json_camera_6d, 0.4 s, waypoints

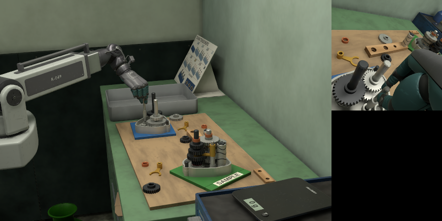R -94 -41 1919, 17 90 41, 74 16 -65, 0, tips 15 42 122, 16 61 122, 7 33 71, -8 29 64, -17 31 56. Base. Camera 695, -4 -95 -31
{"arm": {"position": [-0.094, -0.041, 1.919], "rotation": [0.646, -0.414, 0.641, 0.744, 0.156, -0.650], "gripper": 0.000, "thumb": [0.015, 0.042, 0.122], "index": [0.016, 0.061, 0.122], "middle": [0.007, 0.033, 0.071], "ring": [-0.008, 0.029, 0.064], "little": [-0.017, 0.031, 0.056]}, "base": [0.000, 0.000, 0.000]}

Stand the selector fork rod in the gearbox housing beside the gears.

{"arm": {"position": [-0.094, -0.034, 1.922], "rotation": [0.646, -0.414, 0.641, 0.744, 0.156, -0.650], "gripper": 0.000, "thumb": [0.017, 0.058, 0.115], "index": [0.018, 0.048, 0.118], "middle": [0.007, 0.033, 0.071], "ring": [-0.008, 0.029, 0.064], "little": [-0.017, 0.031, 0.057]}, "base": [0.000, 0.000, 0.000]}
